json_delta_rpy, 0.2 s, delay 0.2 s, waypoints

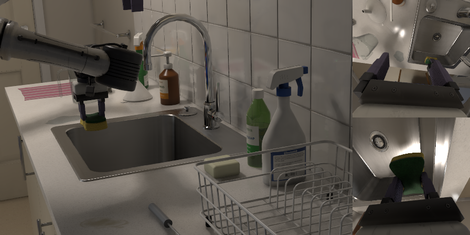R 376 39 988, 0 0 -100, -100 0 0, 45. L 584 250 1276, 0 0 -100, 0 -100 0, 94. Base. Camera 62 -1652 1432, 31 91 -27, 94 -34 -6

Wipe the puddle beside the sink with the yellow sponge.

{"right": {"position": {"x": -0.5, "y": 0.6, "z": 0.2}, "rotation": {"roll": 0.1, "pitch": 0.0, "yaw": 0.0}, "grip": 0.47}, "left": {"position": {"x": 0.0, "y": 0.8, "z": 0.3}}, "base": {"forward": 0.0, "left": 63.7, "turn_left": 0.0}}
